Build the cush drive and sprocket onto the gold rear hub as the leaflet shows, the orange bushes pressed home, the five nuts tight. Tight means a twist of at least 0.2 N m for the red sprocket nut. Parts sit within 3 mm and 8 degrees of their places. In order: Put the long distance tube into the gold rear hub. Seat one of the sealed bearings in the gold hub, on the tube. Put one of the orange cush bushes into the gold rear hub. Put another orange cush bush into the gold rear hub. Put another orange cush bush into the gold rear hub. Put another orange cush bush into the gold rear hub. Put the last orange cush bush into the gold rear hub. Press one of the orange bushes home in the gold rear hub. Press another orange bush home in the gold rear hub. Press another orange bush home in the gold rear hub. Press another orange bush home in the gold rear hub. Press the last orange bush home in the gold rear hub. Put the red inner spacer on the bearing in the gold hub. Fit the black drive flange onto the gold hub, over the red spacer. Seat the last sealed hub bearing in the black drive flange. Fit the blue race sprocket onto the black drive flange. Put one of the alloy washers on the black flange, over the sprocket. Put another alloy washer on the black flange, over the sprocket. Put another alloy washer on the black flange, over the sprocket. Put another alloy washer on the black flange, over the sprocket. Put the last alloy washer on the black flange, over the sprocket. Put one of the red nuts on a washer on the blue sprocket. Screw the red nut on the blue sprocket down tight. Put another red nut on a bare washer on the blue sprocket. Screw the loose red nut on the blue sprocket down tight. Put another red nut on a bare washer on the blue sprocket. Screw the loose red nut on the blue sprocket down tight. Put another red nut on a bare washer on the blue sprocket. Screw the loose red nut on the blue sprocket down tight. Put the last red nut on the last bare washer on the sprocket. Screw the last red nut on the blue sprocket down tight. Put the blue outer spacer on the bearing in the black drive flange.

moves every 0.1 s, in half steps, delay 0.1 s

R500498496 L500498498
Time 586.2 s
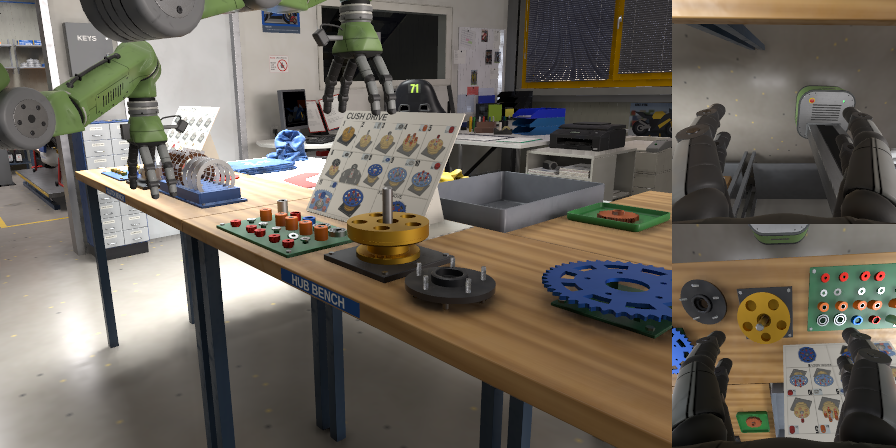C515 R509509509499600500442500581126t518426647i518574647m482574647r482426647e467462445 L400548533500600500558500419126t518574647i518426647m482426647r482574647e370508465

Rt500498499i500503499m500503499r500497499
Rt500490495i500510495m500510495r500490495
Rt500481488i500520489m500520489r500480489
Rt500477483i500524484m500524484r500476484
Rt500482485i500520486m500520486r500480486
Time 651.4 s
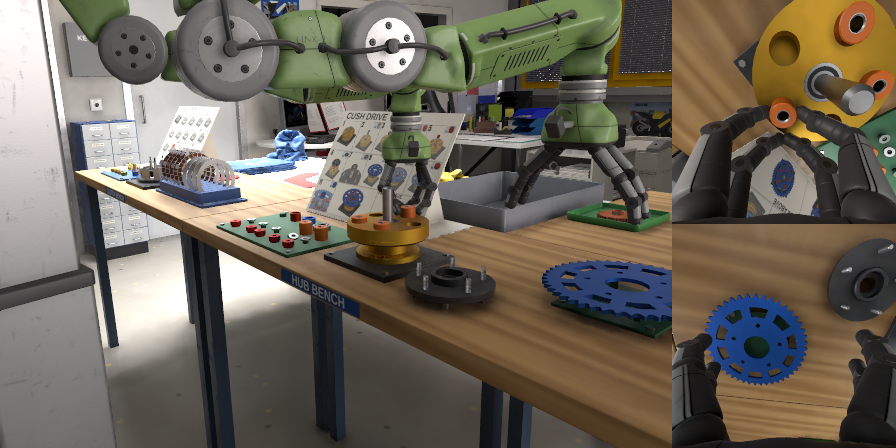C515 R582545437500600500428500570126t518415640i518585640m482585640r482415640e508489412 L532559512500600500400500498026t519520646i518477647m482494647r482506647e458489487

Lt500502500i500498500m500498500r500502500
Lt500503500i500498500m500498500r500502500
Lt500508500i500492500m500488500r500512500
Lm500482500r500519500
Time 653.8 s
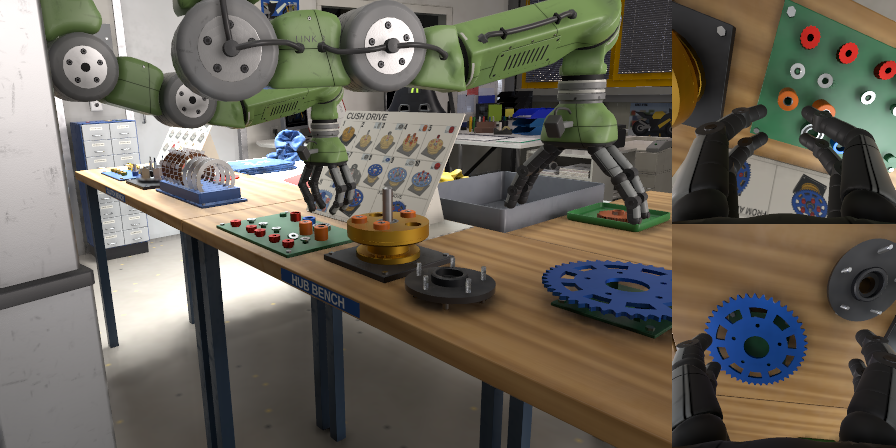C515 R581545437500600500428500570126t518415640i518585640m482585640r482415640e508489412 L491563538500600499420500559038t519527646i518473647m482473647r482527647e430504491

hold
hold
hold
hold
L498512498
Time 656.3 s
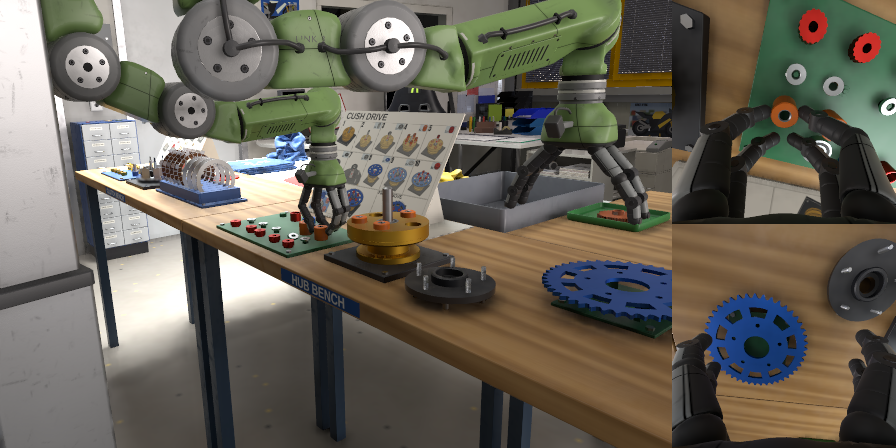C515 R581545437500600500428500570126t518415640i518585640m482585640r482415640e508489412 L491574538500600500420500560029t519523647i518478646m482490647r482510647e430508491

Lt500498499i500502499m500503498r500497498
Lt500492498i500510497m500509496r500491496
Lt500498500i500503500m500503500r500497500
Lt500498500i500503500m500504499r500496499
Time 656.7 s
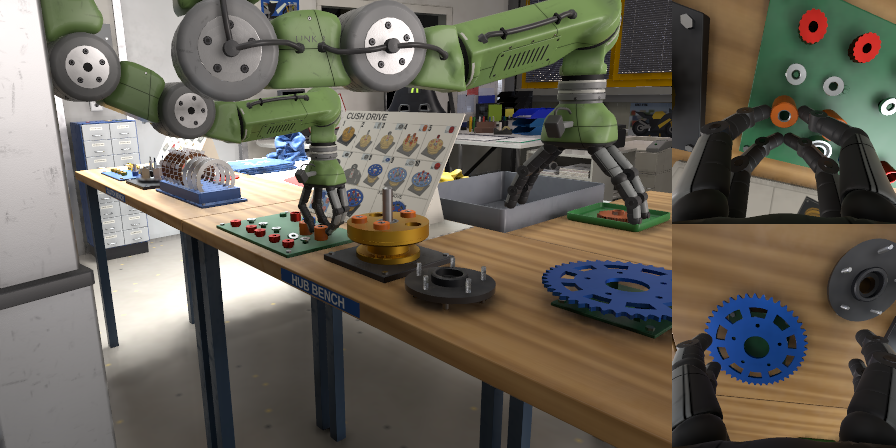C515 R581545437500600500428500570126t518415640i518585640m482585640r482415640e508489412 L491574538500600500420500560026t519521646i518479646m482494646r482506646e430508491

Lt500495498i500509497m500510495r500490495
Lt500490496i500516494m500516491r500484491
Lt500489496i500516494m500516491r500484491
Lt500489496i500516494m500517492r500483492
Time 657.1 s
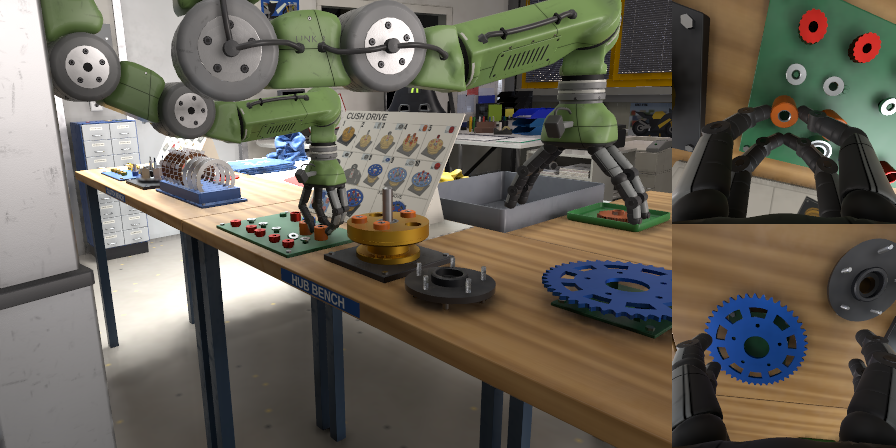C515 R581545437500600500428500570126t518415640i518585640m482585640r482415640e508489412 L491574538500600500420500560025t519520646i518480646m482495646r482505646e430508491

Lm500516492r500484492
hold
Li500516495
L500496498
L504478494
L514458488
L532438476
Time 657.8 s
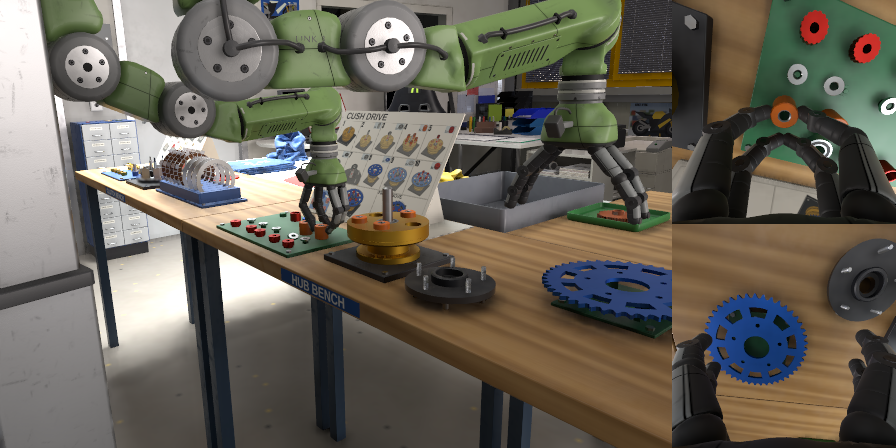C515 R581545437500600500428500570126t518415640i518585640m482585640r482415640e508489412 L492571537500600500420500560024t519520646i518480646m482495646r482505646e430506491

L550428462
L564428451
L568438447
L566456447
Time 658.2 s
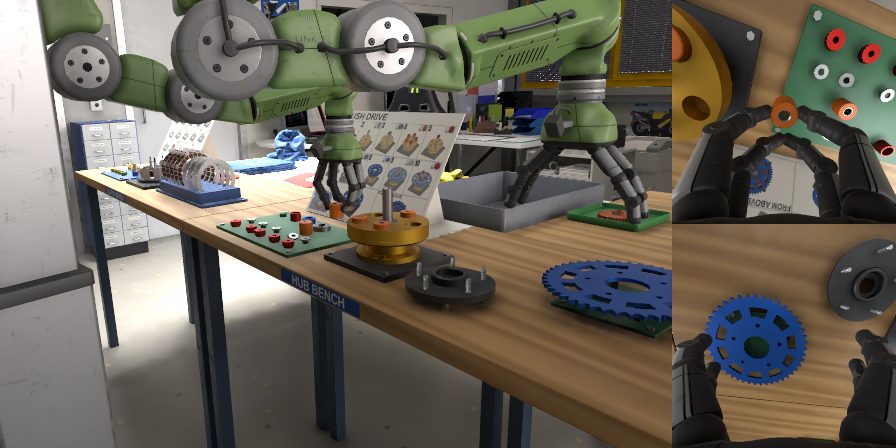C515 R581545437500600500428500570126t518415640i518585640m482585640r482415640e508489412 L504557529500600500420500560024t519520646i518480646m482495646r482505646e438498489

L558476453
L548494462
L538502470
L526506478
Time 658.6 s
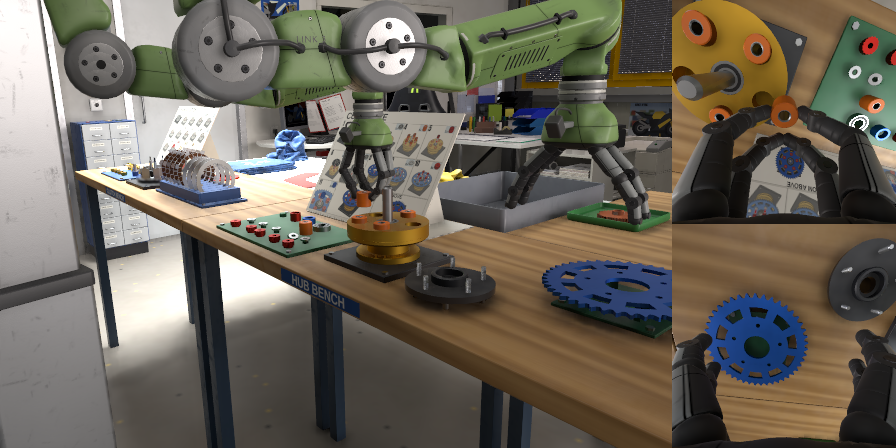C515 R582545437500600500428500570126t518415640i518585640m482585640r482415640e508489412 L516553519499600500420499560024t519520646i518480646m482495646r482505646e446494487

L516506484
L506504492
L500500498
hold
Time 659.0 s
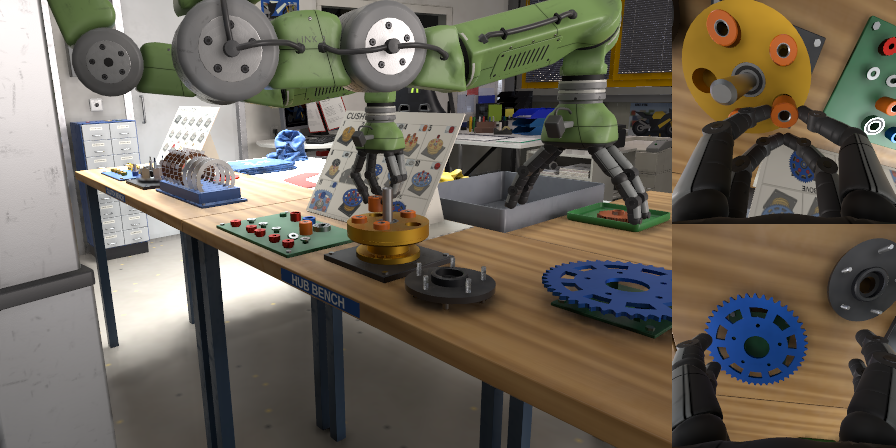C515 R582545437500600500428500570126t518415640i518585640m482585640r482415640e508489412 L520554516499600500420500560024t519520646i518480646m482495646r482505646e448494487

hold
L496506498
L496514498
L496516496
L496512496
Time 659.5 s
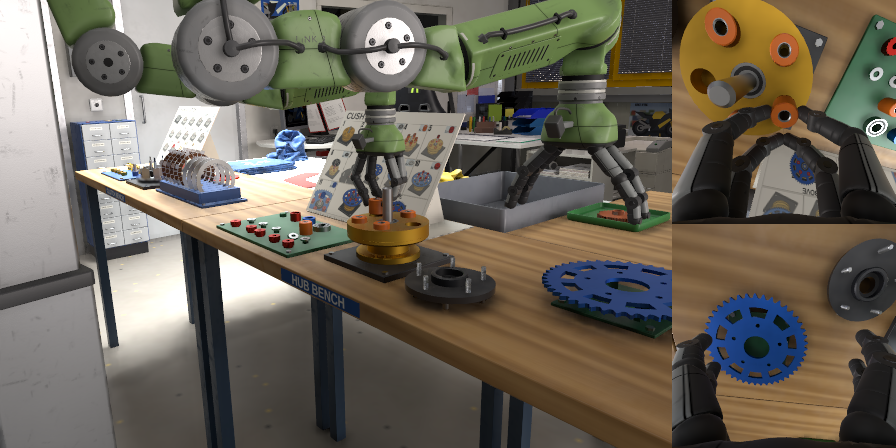C515 R581545437500600500428500570126t518415640i518585640m482585640r482415640e508489412 L520556516500600500420500560024t519520646i518480646m482495646r482505646e448495487

L496506500
L496506500
L498506502
L500506504
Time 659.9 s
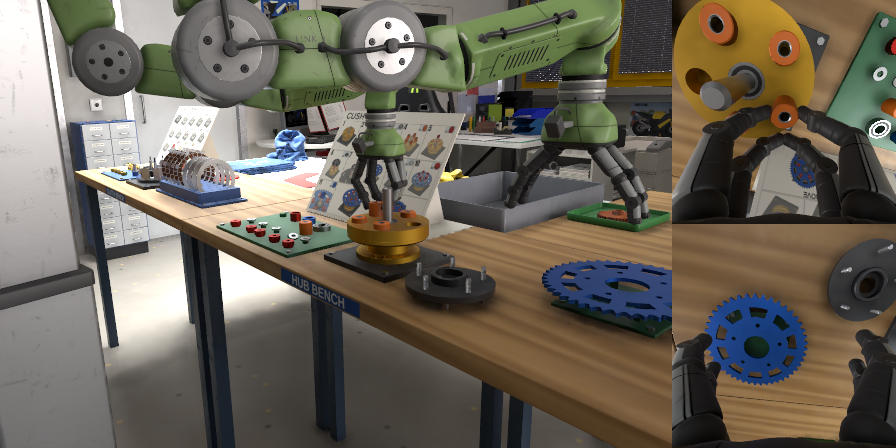C515 R581545437500600500428500570126t518415640i518585640m482585640r482415640e508489412 L520557516500600500420500560024t518520646i518480646m482495646r482505646e448495487

L498508502
L496508496
L496502496
hold
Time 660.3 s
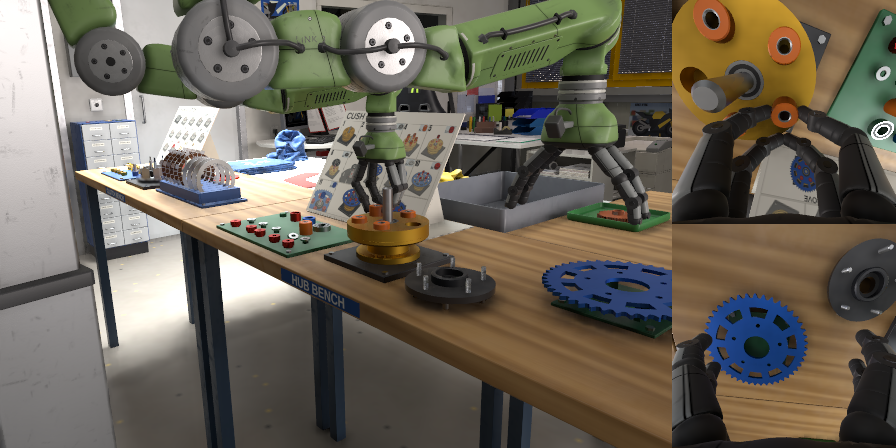C515 R582545437500600500428500570126t518415640i518585640m482585640r482415640e508489412 L520559516499600500420500560024t519521646i518480646m482495646r482505646e448495487

hold
Lt500494498i500508497m500508496r500492496
Lt500501500i500501500m500501500r500499500
Li500499500m500499500r500501500
L496498500t500502500i500499500m500499500r500502500
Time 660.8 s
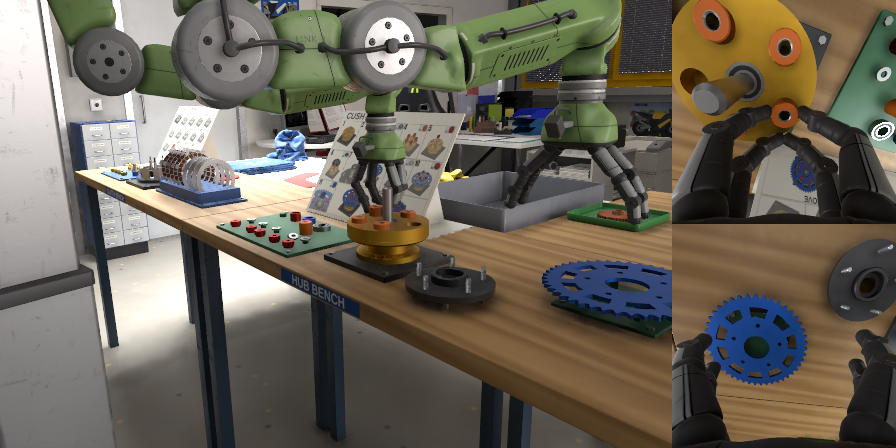C515 R581545437500600500428500570126t518415640i518585640m482585640r482415640e508489412 L520559516500600500420500560027t519522646i518479646m482493647r482506647e448495487

Lt500502500i500498500m500498500
Lt500502500i500497500m500497500r500502500
Lt500508500i500492500m500487500r500512500
Lt500507500m500482500r500518500
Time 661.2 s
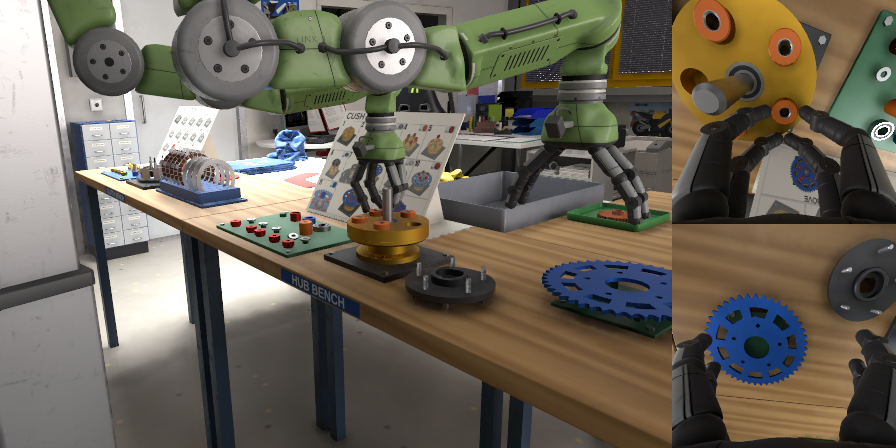C515 R581545437500600500428500570126t518415640i518585640m482585640r482415640e508489412 L520559516500600500420500560032t519524646i518477647m482491647r482508647e448495487

Lt500504500i500496500m500484500r500517500
Lt500499500i500501500
L492490502500496500500t500497500i500502500
L486472506500486500500
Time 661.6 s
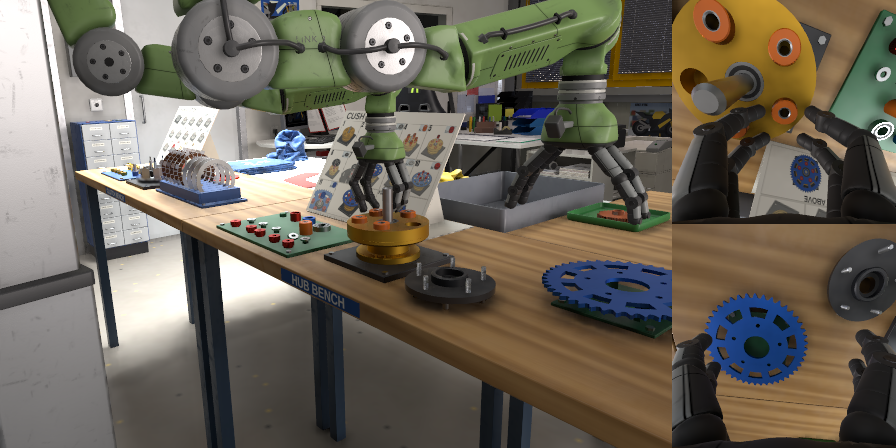C515 R582545437500600500428500570126t518415640i518585640m482585640r482415640e508489412 L520559516500600500420500560041t519529646i518472647m482474647r482526647e448495487

L468458518500464500500
L446452534500436500500
L430454547500416500500
L424458551498406500500e456490512
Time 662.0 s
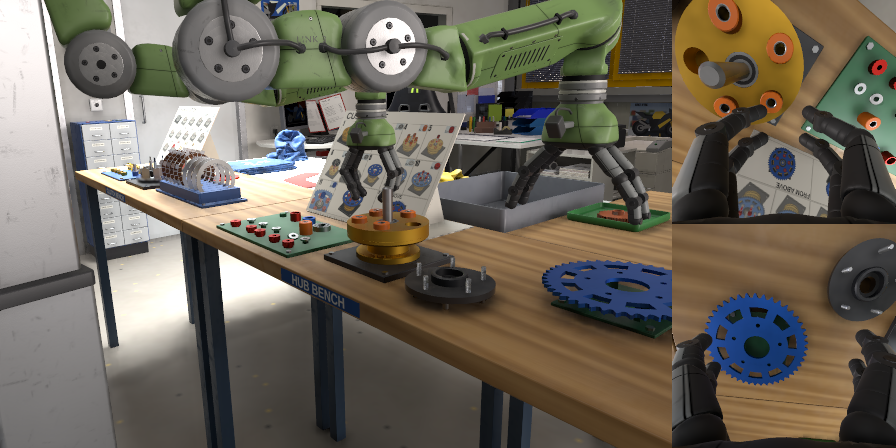C515 R582545437500600500428500570126t518415640i518585640m482585640r482415640e508489412 L512550522500600500404500529038t519527646i518473646m482473647r482527647e441492488

L422468551498404500500
L424480551500404502500
L424500551500406502500
L426526551500408500500
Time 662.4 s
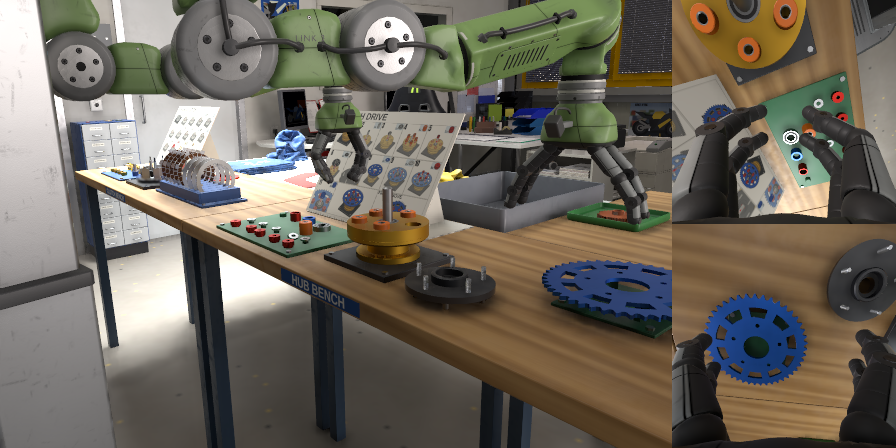C515 R581545437500600500428500570126t518415640i518585640m482585640r482415640e508489412 L496544533501600500409500459038t519527646i518473646m482473647r482527647e431490490

L430550547500414500500
L436562541500422502500
L444562534500432502500
L454554530502444500500
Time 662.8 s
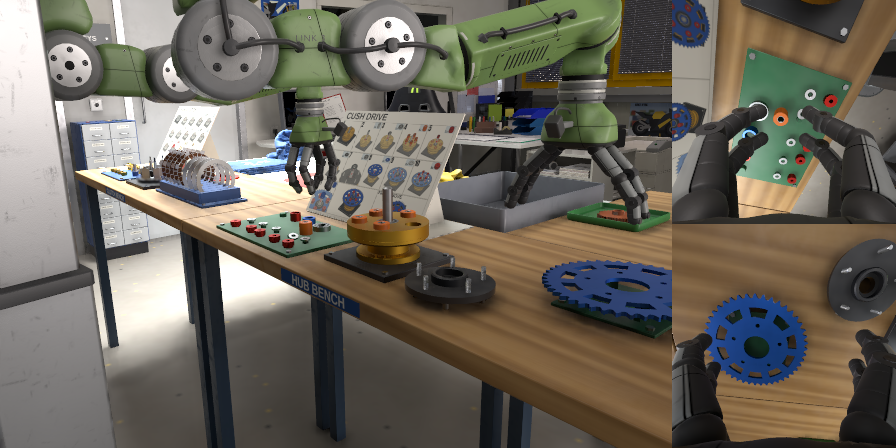C515 R581545437500600500428500570126t518415640i518585640m482585640r482415640e508489412 L482555543500600499450499413038t519527646i518473646m482473647r482527647e424494491

L464542522502458500500
L474528514502470500500
L484516508502482500500
hold
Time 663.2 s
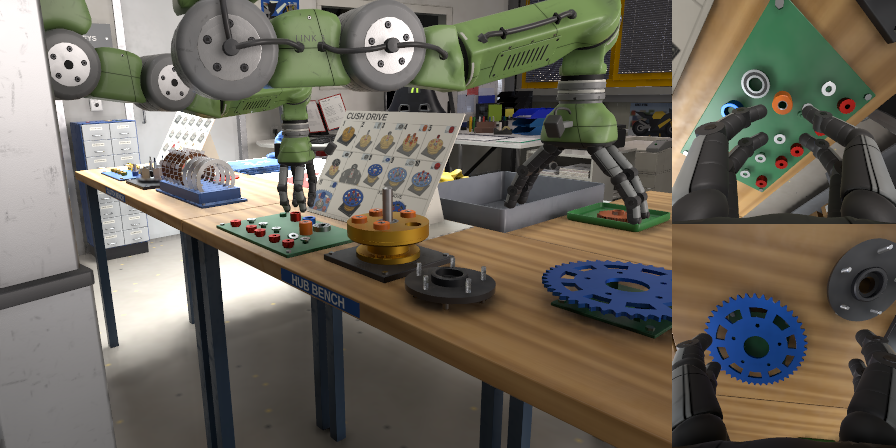C515 R581545437500600500428500570126t518415640i518585640m482585640r482415640e508489412 L475564547500600500478500403038t519527646i518473646m482473647r482527647e422496492

hold
hold
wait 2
L500500498
hold
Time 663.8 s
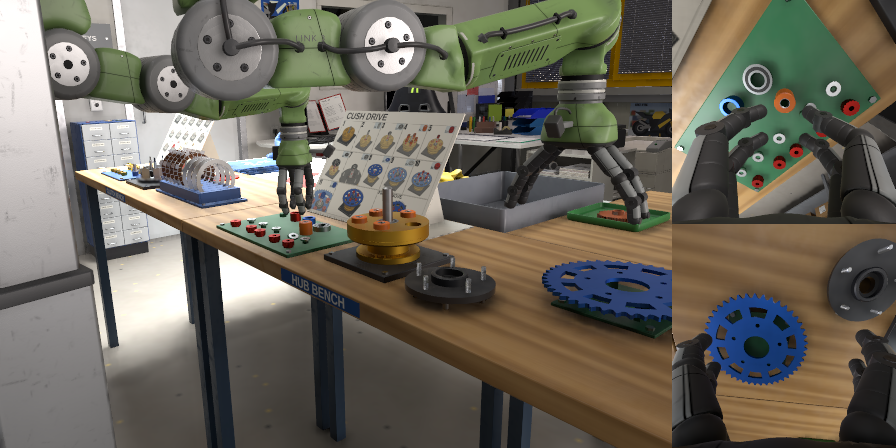C515 R581545437500600500428500570126t518415640i518585640m482585640r482415640e508489412 L475564548500600500479500402038t519527646i518473646m482473647r482527647e422497491

hold
hold
L498510500
L498524500
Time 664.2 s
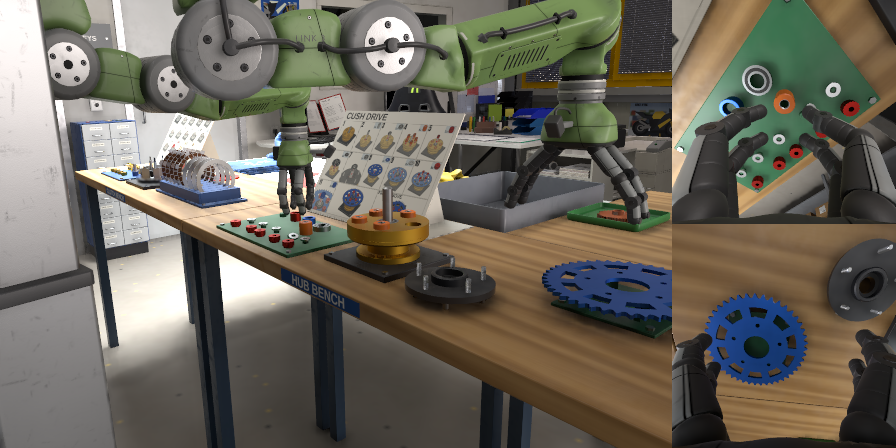C515 R581545437500600500428500570126t518415640i518585640m482585640r482415640e508489412 L475565548500600500479500402038t519527646i518473646m482473647r482527647e422497492

L496534498
L496536498
L498530500
L498520500
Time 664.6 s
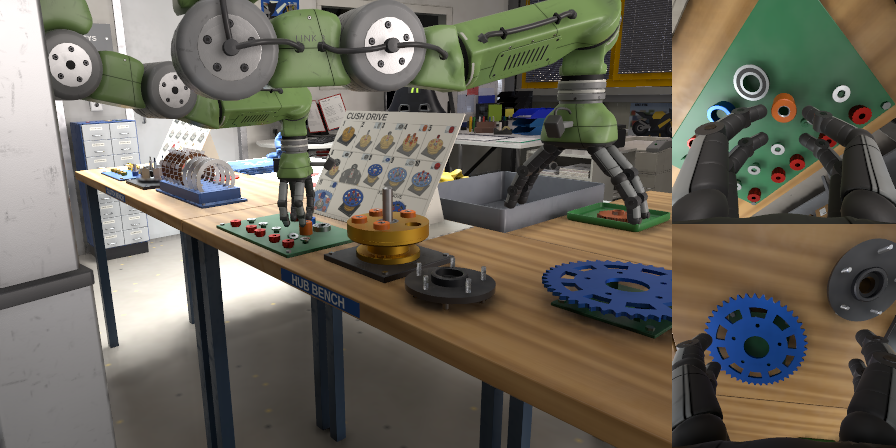C515 R581545437500600500428500570126t518415640i518585640m482585640r482415640e508489412 L475572548500600500479500402038t519527646i518473646m482473647r482527647e422500492

L498510498
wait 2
Lt500498500i500503500m500503500r500497500
Lt500496500i500505500m500505500r500495500
Lt500496500m500505500
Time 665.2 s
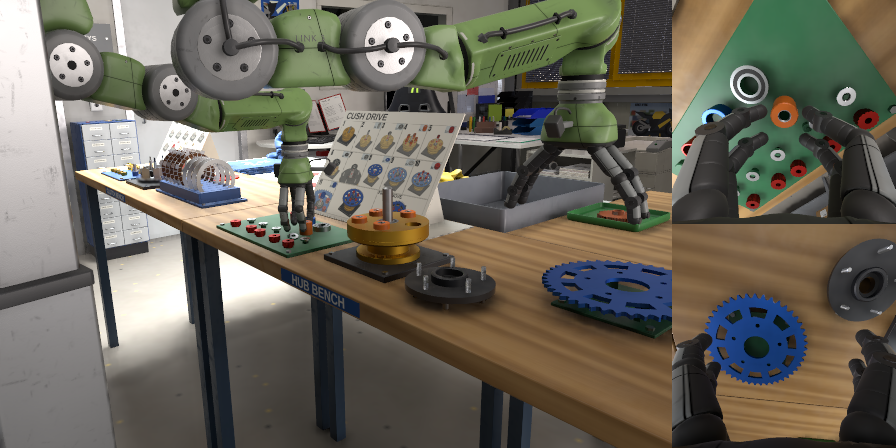C515 R581545437500600500428500570126t518415640i518585640m482585640r482415640e508489412 L475574547500600500479500402036t519526646i518474646m482474647r482526647e422500492

Lt500496500i500505500m500505500r500495500
Lt500496500i500505500m500505500r500495500
Lt500496500i500505500m500505500r500495500
Lt500501500i500499500m500505500r500495500
